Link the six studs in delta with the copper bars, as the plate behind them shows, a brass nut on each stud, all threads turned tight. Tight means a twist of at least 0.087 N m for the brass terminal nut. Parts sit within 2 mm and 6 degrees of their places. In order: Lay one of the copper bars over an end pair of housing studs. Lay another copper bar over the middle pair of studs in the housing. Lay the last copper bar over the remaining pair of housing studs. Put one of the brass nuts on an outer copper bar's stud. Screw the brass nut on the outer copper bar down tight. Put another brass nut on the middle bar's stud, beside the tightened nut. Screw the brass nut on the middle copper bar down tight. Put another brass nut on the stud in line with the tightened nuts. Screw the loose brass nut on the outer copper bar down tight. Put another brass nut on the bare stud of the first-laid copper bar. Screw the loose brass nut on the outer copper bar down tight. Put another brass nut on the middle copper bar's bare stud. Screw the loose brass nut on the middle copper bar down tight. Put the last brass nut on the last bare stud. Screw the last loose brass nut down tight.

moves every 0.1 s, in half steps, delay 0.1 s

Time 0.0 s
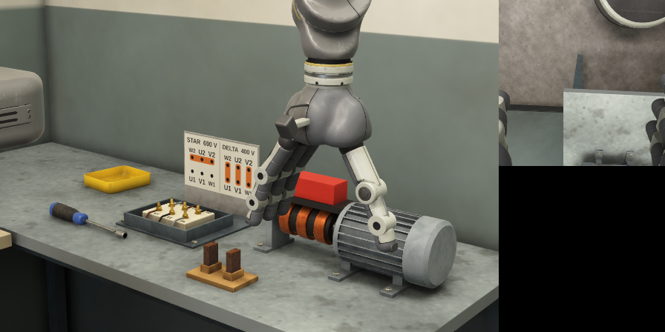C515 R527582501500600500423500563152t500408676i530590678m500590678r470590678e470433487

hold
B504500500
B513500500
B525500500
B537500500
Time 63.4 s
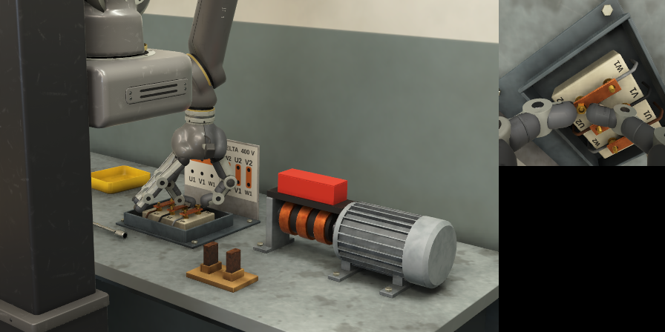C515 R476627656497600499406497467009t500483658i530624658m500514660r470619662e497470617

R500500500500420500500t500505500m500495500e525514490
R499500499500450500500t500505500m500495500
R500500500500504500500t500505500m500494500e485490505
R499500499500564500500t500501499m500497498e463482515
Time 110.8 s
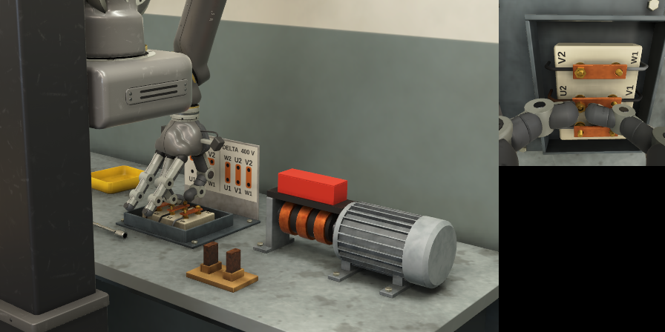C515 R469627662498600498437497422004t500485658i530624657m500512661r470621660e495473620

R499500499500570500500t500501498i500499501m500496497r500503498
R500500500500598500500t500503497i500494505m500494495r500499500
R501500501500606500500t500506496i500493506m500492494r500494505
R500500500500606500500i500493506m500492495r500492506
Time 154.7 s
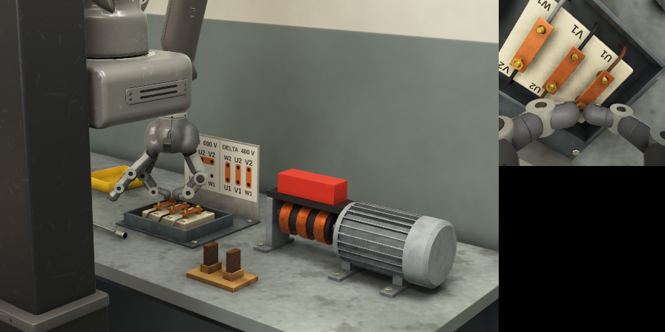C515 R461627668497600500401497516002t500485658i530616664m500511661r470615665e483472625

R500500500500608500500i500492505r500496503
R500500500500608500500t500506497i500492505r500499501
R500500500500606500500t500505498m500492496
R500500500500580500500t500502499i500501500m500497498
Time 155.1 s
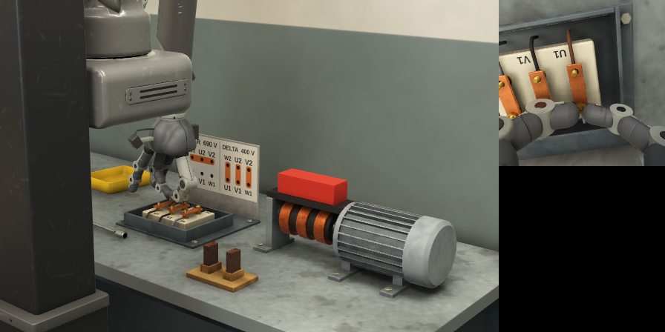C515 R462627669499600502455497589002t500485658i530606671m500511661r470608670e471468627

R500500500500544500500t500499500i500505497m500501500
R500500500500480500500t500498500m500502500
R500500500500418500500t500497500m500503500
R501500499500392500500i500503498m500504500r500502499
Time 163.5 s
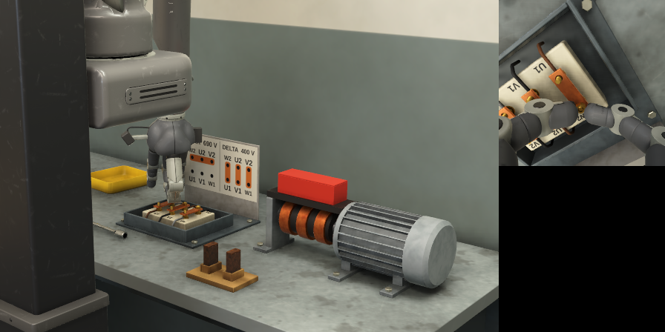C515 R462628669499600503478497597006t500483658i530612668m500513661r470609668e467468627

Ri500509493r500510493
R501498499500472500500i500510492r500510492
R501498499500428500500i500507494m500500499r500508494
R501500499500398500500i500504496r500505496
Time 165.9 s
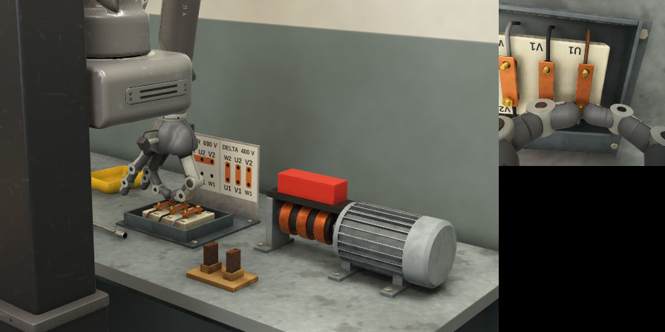C515 R462628669498600502426497568003t500486658i530609669m500511660r470608670e477470626

R500500500500586500500t500502499i500500501m500496498r500501500
R500500500500554500500t500499500i500505497m500501500r500502499
R500500500500494500500t500498500m500502500
R500500500500428500500t500497500m500503500
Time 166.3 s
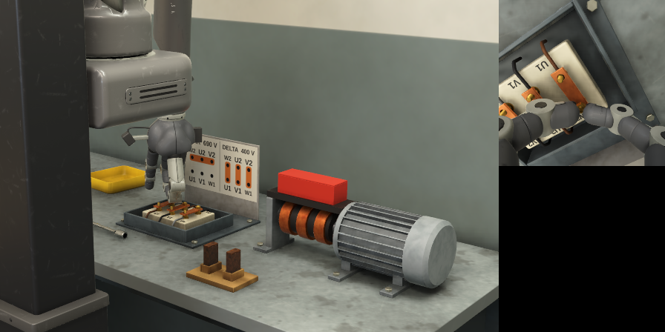C515 R462628669499600503471497596003t500485658i530609669m500512660r470609670e468468627

R501500499500394500500i500502499m500503500r500502499
R501500499500388500500t500499500i500508495r500506496
R500500500500390500500i500510492r500510493
R500500500500392500500i500509492r500507494
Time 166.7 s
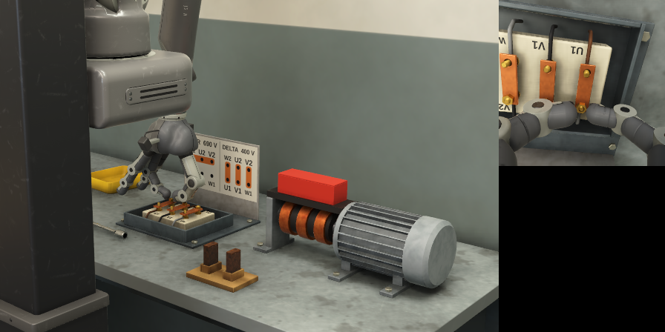C515 R461628668498600501412497547008t500483658i530616664m500515660r470612668e477470626

R501500499500394500500r500506495
R501500499500398500500i500507494r500505496
R500500500500400500500
R500500500500398500500r500505496
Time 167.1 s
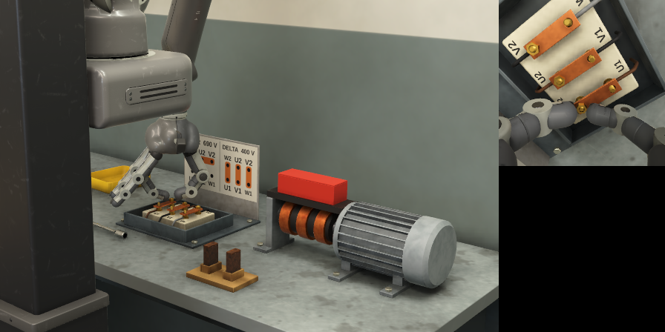C515 R462628668497600499405497468009t500483658i530620662m500515660r470618663e487474624

R500500500500406500500t500505500m500495500r500506495e531518493
R500498500500434500500
Rt500505500i500502498m500494500e499500501
R499502499500536500500t500500499m500499499e471486509
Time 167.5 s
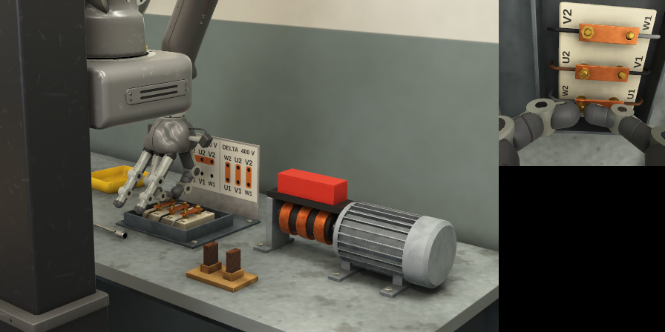C515 R462627668498600498440497420003t500486659i530623659m500512661r470623659e492477623

R499502499500584500500t500501498i500501499m500495497r500501499
R500500500500602500500t500504497i500498502m500493495r500497502
R500500500500606500500t500506496i500494505m500491495r500493506
R500498500500606500500i500491507r500491507
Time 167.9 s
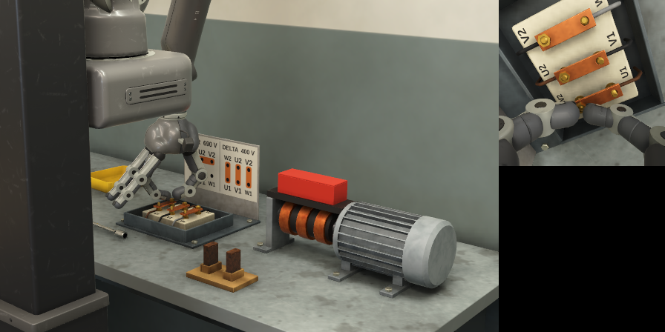C515 R461628668497600499404497471003t500485658i530621661m500511660r470619662e487474624

R500498500500606500500i500491507r500493505
R500500500500608500500i500494504r500494504
R500498500500610500500i500497502r500494504
R500498500500612500500r500494504
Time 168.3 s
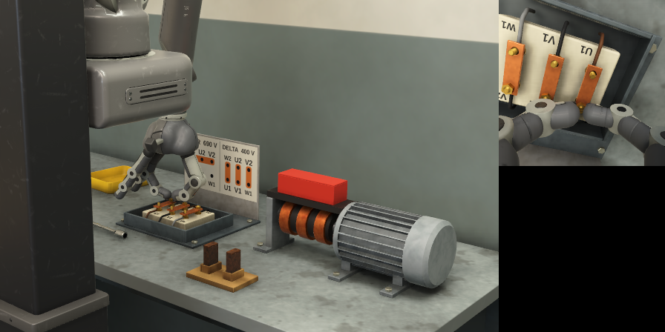C515 R461628669498600501414497551003t500485658i530609669m500511661r470610669e478470626

R500500500500610500500t500505497i500497502m500492496
R500498500500584500500t500502499i500499501m500497498r500501500
R500498500500552500500t500499500i500501499m500501500r500504497
R500500500500526500500t500498500m500502500
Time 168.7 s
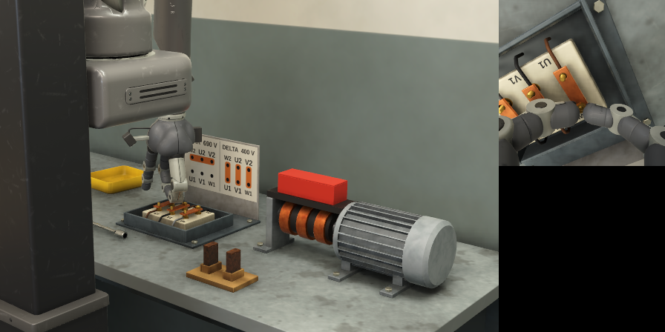C515 R462628669499600503470497595003t500485658i530608670m500511661r470607671e468468627

Rt500497500i500501499m500503500
Rt500498500i500504497m500503500r500505497
Ri500510493r500510493
R501498499500496500500i500512491r500511492
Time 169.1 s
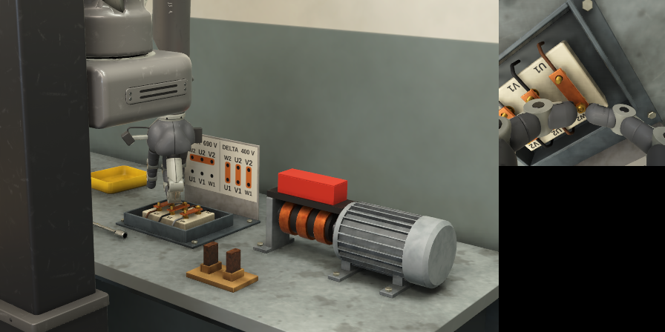C515 R462628669499600503477497597008t500483658i530611668m500514661r470613667e467468628

R501498499500462500500i500510492
R500500500500416500500i500506495r500506495
R500502500500394500500i500505496r500504496
R500500500500390500500i500504496r500503497
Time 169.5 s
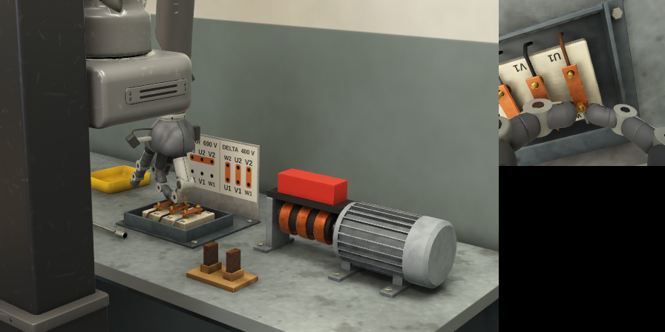C515 R461628669498600502438497579008t500483658i530621660m500515661r470623659e471468627

R501500499500390500500r500502498
R501500499500390500500
R500500500500392500500r500505496
R500500500500394500500
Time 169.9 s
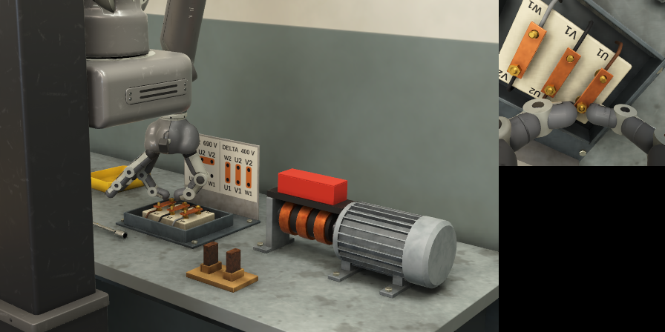C515 R462628668497600500400497505009t500483658i530624657m500515661r470622660e482471625

R500500500500396500500r500502498
R500500500500400500500
R501500499500416500500t500505500m500494500
R501500499500442500500
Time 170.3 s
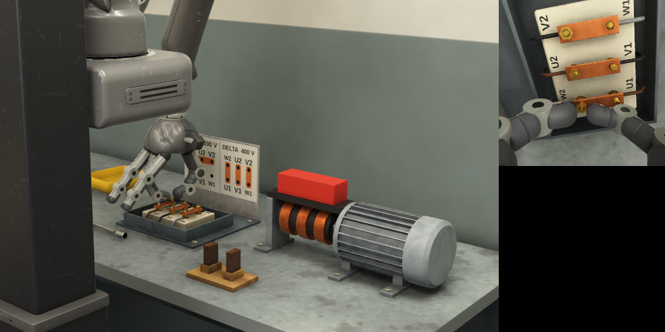C515 R462628668498600498426497432008t500483658i530624657m500515661r470625657e489475623

R500500500500492500500t500505500m500494500
R500500500500552500500t500500499m500498498
R500500500500590500500t500502498i500498502m500495496r500498502
R499500501500604500500t500504497i500494505m500492495r500493506
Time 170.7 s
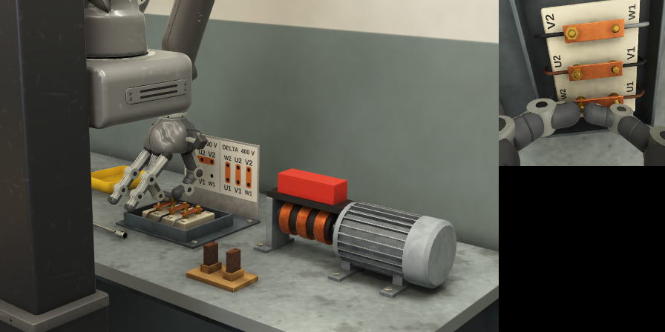C515 R462628668498600498419497441003t500486659i530624657m500512661r470625657e490475623

R499500501500606500500t500505496i500493506m500490494
R500500500500606500500t500505497i500492506r500492506
R500500500500606500500i500492506r500492506
R501500501500606500500i500492506r500492506
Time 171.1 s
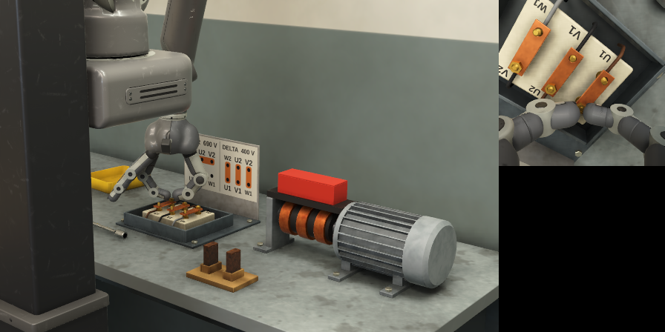C515 R461628668497600501405497530003t500486658i530615665m500511661r470615665e480471625

R501500501500608500500i500492505r500492505
R501500501500610500500i500492505r500492505
R501500501500602500500t500504498i500496503m500493497r500496503
R501500501500574500500t500501499i500502499m500498499r500502499
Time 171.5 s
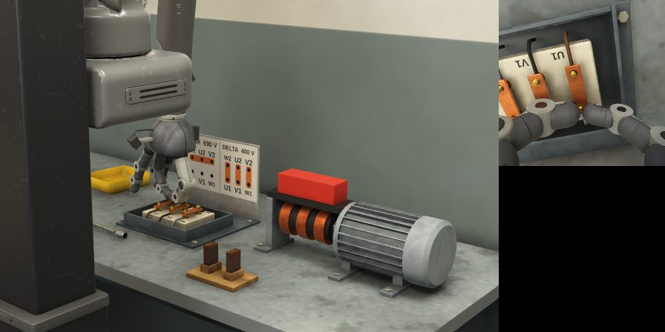C515 R461628668498600502449497586002t500486658i530607670m500511661r470607670e472469627

R501498501500532500500t500499500i500505497m500501500r500505497
R501500499500466500500t500497500m500503500
R500500500500412500500t500497500m500504500
R501500499500390500500t500498500i500503498r500503497
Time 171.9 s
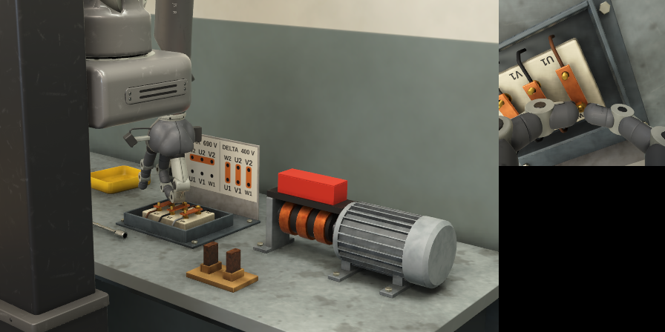C515 R462628668498600502451497587006t500484658i530611668m500513661r470611668e470468627

R500500500500388500500i500508494r500508494
R499500499500388500500i500510492r500510492
R499500499500388500500i500509492r500509493
R501500499500392500500i500506495m500500499r500506495
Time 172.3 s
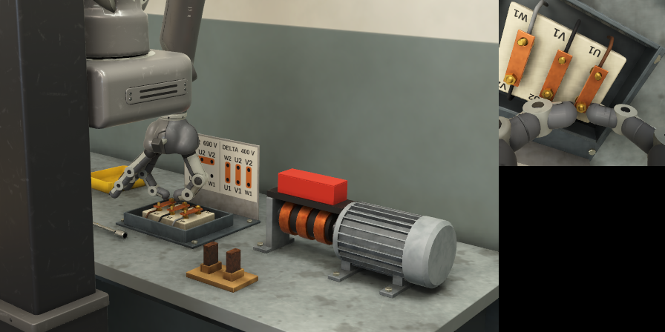C515 R462628669497600500402497518009t500483658i530619662m500515661r470619662e481471625

R501500499500394500500i500504497r500504496
R500500500500396500500i500503498
R500500500500400500500t500503500m500497500r500502498
R500500500500422500500t500505500m500495500
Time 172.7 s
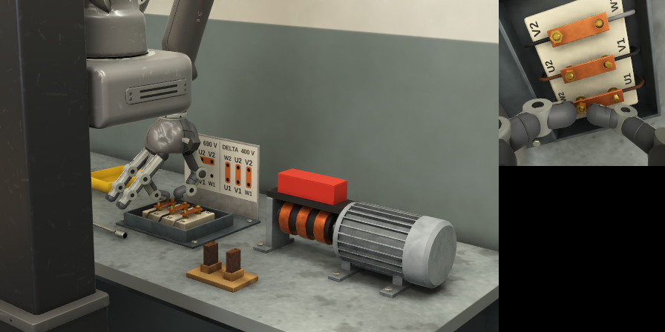C515 R462628668498600498420497440009t500483658i530625657m500515660r470624657e489475623

R500500500500454500500t500505500m500495500
R499500499500510500500t500505500m500495500
R497500500500570500500t500500499m500498499
R499502499500598500500t500502497i500498502m500495496r500496503
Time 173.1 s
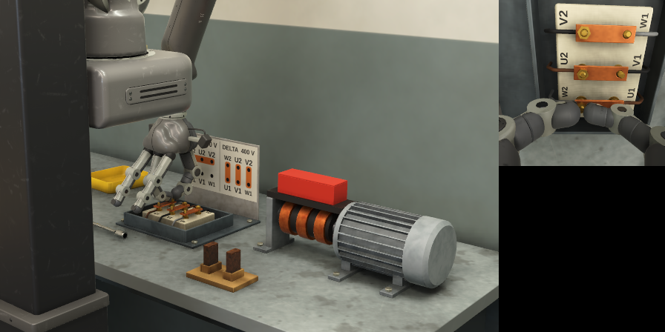C515 R462627668498600498423497437002t500486659i530625657m500512661r470625656e490475623

R500502500500602500500t500504496i500494506m500492494r500493506
R500500500500602500500i500491508m500492495r500493506
R500498500501604501500t500506497i500492506m500491495r500492506
R500498500501606501500i500492506r500492506
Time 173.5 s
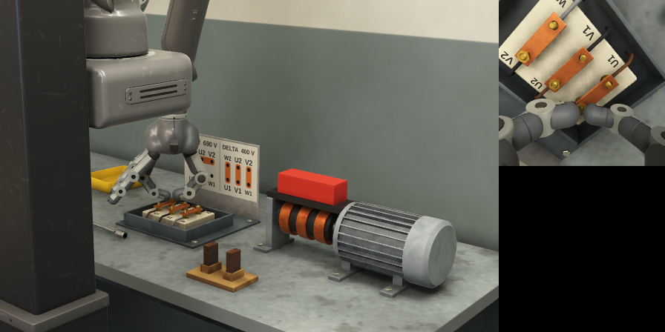C515 R461628668497600501401497512003t500486658i530617664m500511660r470617663e483472625

R501498501500608500500i500492506r500492505
R501498501500610500500i500492505r500492505
R501498501500612500500i500492505r500492505
R501498501500598500500t500503498i500498501m500494497r500497502
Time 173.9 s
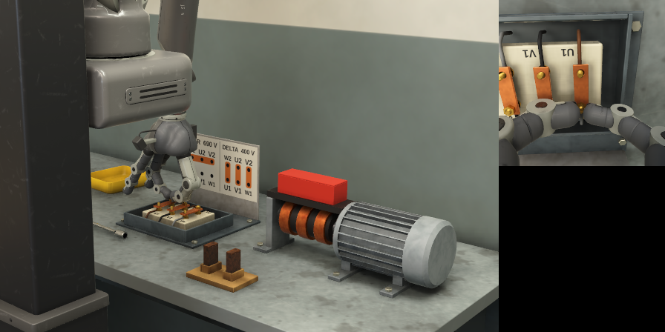C515 R461628668498600503436497577003t500486658i530608670m500512660r470608669e475469626

R501498501500568500500t500501500i500504497m500499500r500503498
R501498501500538500500t500499500i500506497m500501500r500505497
R500500500500516500500t500497500m500503500
R500500500
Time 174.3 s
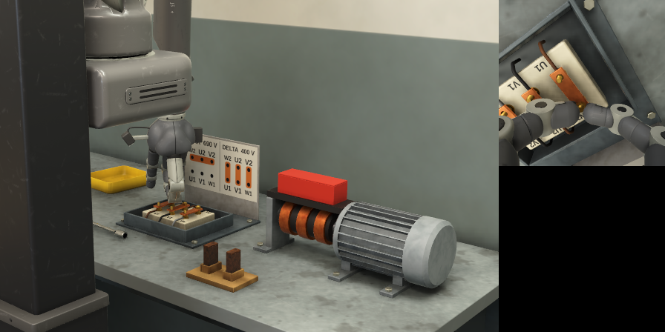C515 R462628669499600503477497597003t500485659i530611668m500512661r470610668e468468627

Ri500502498m500503500r500504498
Ri500507494r500509494
R499500499500480500500i500510492r500510493
R499500499500436500500i500509492r500508493
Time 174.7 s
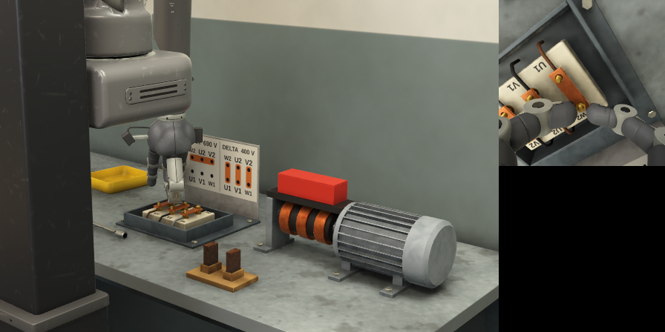C515 R462628669499600503471497596009t500483658i530618663m500515661r470619662e468468627

R500500497500402500500i500506495r500505495
R501500499500390500500i500504497r500503497
R500500500500388500500
R500500500500390500500r500505496
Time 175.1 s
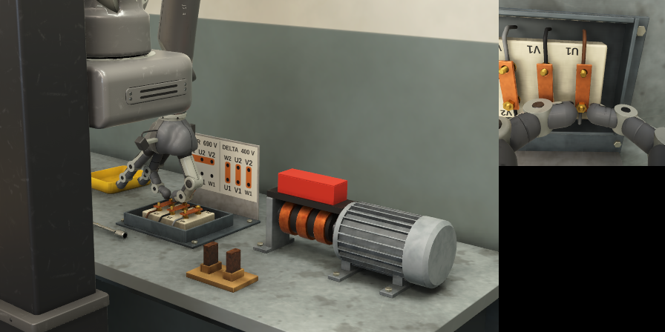C515 R462628668497600502416497554009t500483658i530625657m500515661r470620661e476469626

R500500500500392500500r500505496
R501500499500392500500
R501502499500394500500
R500500500500396500500
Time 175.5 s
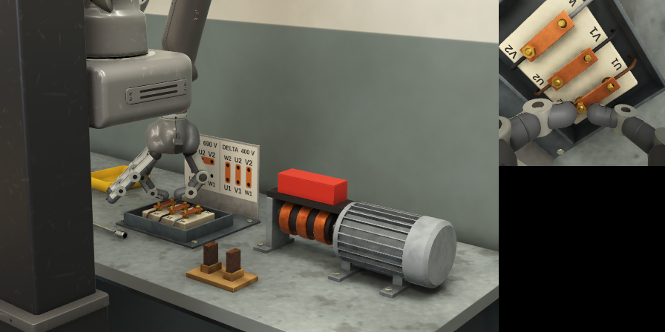C515 R462628668497600499404497473009t500483658i530624657m500515661r470623658e487473624

R500500500500404500500t500504500m500495500
R500500500500428500500t500505500m500494500
R500500500500462500500t500505499m500494499
R500500500500522500500t500505499m500495499
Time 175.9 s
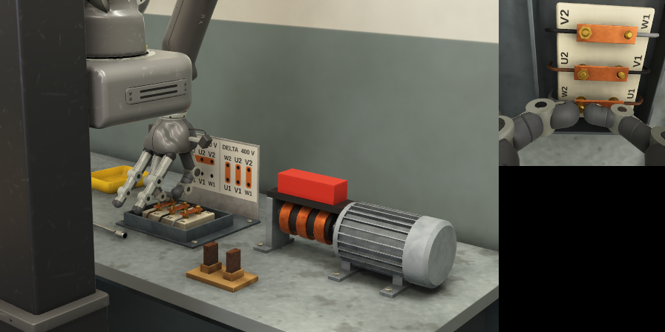C515 R462628668498600498440497420003t500486659i530624657m500512661r470623658e492477623

R499500499500576500500t500501498m500496497r500501499e487492502
R499500499500598500500t500503497i500497503m500492495r500498502
R500500500500600500500t500505496i500492507m500490494r500493505
R500500500500600500500i500491508r500491507
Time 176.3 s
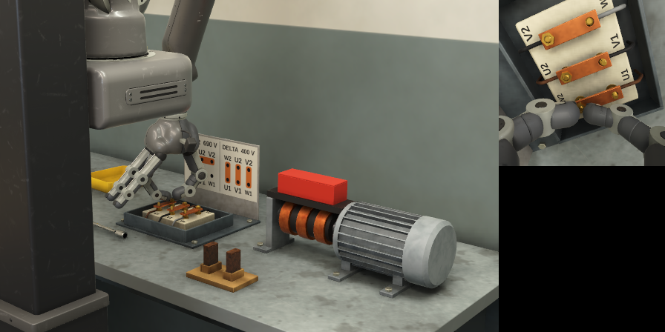C515 R461628668497600499406497465002t500485658i530623659m500511661r470622660e490475623

R500500500500602500500i500491507r500491507
R500500500500604500500i500492506r500496503
R500500500500604500500i500493505r500498501
R500498500500602500500i500494504
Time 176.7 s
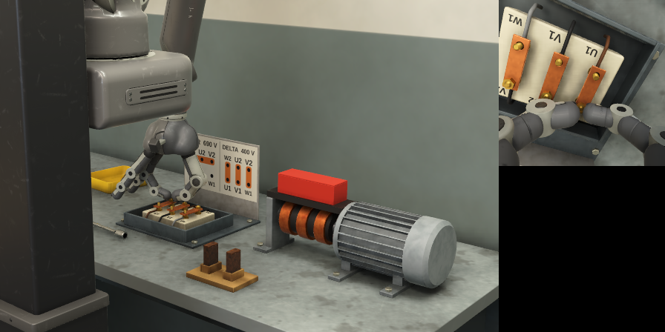C515 R461628668497600502415497552002t500486658i530611668m500511661r470609670e479470625

R500498500500600500500t500505497i500497502m500491495
R500498500500580500500t500502499i500501499m500496498
R500498500500552500500t500499500i500503498m500501500r500505497
R500498500500526500500t500498500m500502500
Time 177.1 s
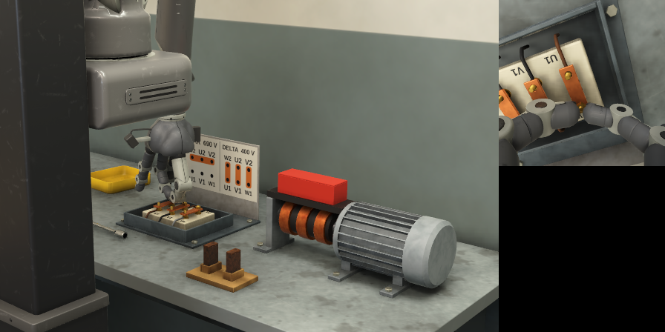C515 R461628669499600503457497590003t500485658i530609670m500511661r470604673e472469627

Rt500497500m500503500
R501500499i500503498m500504500r500505496
Rt500499500i500508494r500508494
Ri500509493m500501499r500507495
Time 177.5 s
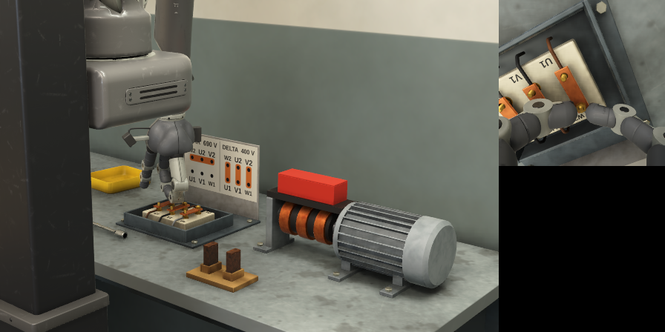C515 R462628668499600503463497593009t500483658i530614666m500515661r470609670e471468627

Rr500514489
R500500500500484500500i500506495r500511491
R500500500500444500500i500505496r500509493
R500500500500414500500r500505496
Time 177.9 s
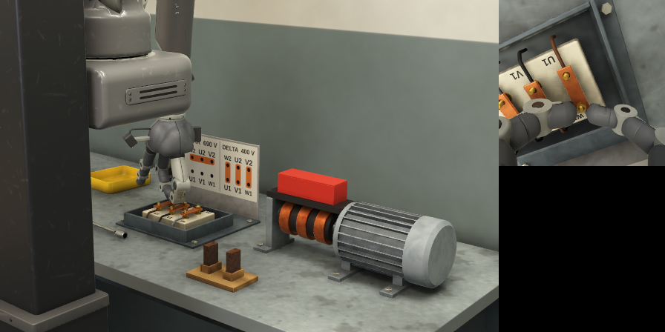C515 R462628668499600503453497588009t500483658i530622660m500515660r470618663e471468627

R501500501500404500500r500505496
R500500500500402500500i500502498r500503497
R500500500500402500500i500503497
R500500500500412500500t500505500i500502498m500495500
